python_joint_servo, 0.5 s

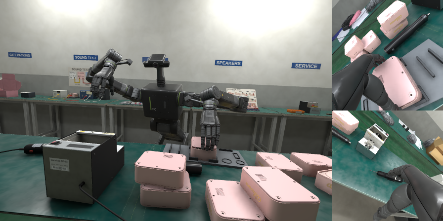R joints 136 36 -85 97 86 -86 53, 572 -112 234, 0 0 -100, 98 18 0, 96, tips 15 -12 123, 21 106 124, 4 106 125, -13 107 122, -28 104 102. L joints 107 74 -77 109 69 -73 45, 568 380 64, 1 -2 -100, -99 -15 0, 96, tips 15 21 118, 21 -115 119, 4 -116 120, -12 -115 118, -28 -107 100. Torso joints 100. Base. Camera 1221 432 303, -93 -32 -17, -33 94 5
right.servo_j([2.377, 0.631, -1.480, 1.699, 1.508, -1.498, 0.918])
right.gripper.move(0.096)
right.move_thumb(0.015, -0.012, 0.123)
right.move_index(0.021, 0.106, 0.124)
right.move_middle(0.004, 0.106, 0.125)
right.move_ring(-0.013, 0.107, 0.122)
right.move_little(-0.028, 0.104, 0.102)
left.servo_j([1.867, 1.300, -1.347, 1.898, 1.198, -1.281, 0.787])
left.gripper.move(0.096)
left.move_thumb(0.015, 0.021, 0.118)
left.move_index(0.021, -0.115, 0.119)
left.move_middle(0.004, -0.116, 0.120)
left.move_ring(-0.012, -0.115, 0.118)
left.move_little(-0.028, -0.107, 0.100)
torso.move(0.100)
base.move(0.000, 0.000, 0.000)

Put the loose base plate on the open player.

left.servo_j([1.859, 1.302, -1.350, 1.902, 1.193, -1.274, 0.791])
left.move_thumb(0.014, 0.023, 0.117)
left.move_index(0.021, -0.118, 0.117)
left.move_middle(0.004, -0.118, 0.118)
left.move_ring(-0.012, -0.117, 0.116)
left.move_little(-0.028, -0.110, 0.098)
